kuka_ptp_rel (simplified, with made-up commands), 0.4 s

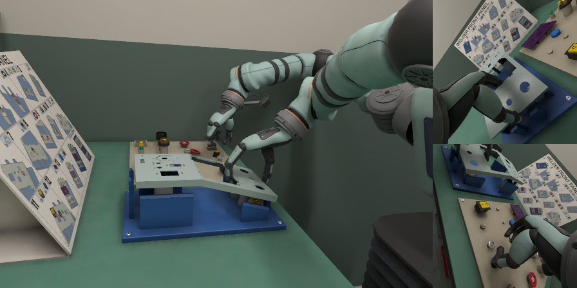R joints 65 106 -50 113 123 -50 1, 530 -354 38, 0 0 -100, 81 59 0, 14, tips 14 20 90, 14 58 92, 5 37 63. L joints 134 22 -95 101 100 -103 150, 511 -102 54, 14 2 -99, -98 -11 -14, 57, tips 14 -3 104, 17 -75 105, 3 -69 105. Torso joints 100. Base. Camera 661 447 294, -15 -94 -29, -99 13 7

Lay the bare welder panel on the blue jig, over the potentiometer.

R: PTP_REL {A1 -0.02, A2 0.01, A3 -0.01, A4 -0.03, A5 0.05, A6 0.02, A7 -0.08}
R: GRIP(14.6)
L: PTP_REL {A1 -0.02, A2 -0.44, A3 -0.16, A4 -0.32, A5 -0.39, A6 0.01, A7 0.39}
L: GRIP(41.8)
